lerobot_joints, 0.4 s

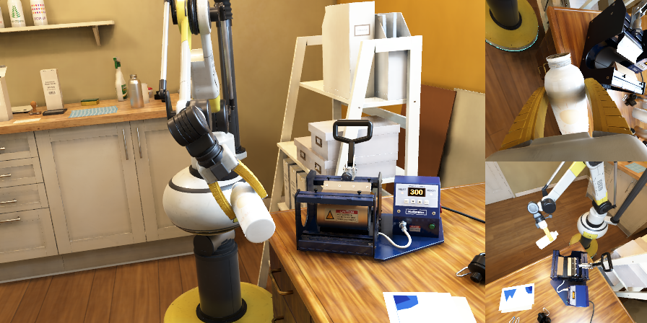R joints 56 29 134 28 103 -7, 389 -324 137, 25 45 -86, 65 57 49, 72. Torso joints 26. Camera 1022 -1221 574, -56 78 -28, 82 56 -7
{"j1.pos": 56.3, "j2.pos": 29.0, "j3.pos": 134.4, "j4.pos": 28.1, "j5.pos": 103.5, "j6.pos": -6.9, "grip.pos": 65, "t1.pos": 26.4}

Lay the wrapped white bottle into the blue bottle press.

{"j1.pos": 53.4, "j2.pos": 23.7, "j3.pos": 136.4, "j4.pos": 19.3, "j5.pos": 100.4, "j6.pos": -21.3, "grip.pos": 56, "t1.pos": 26.4}
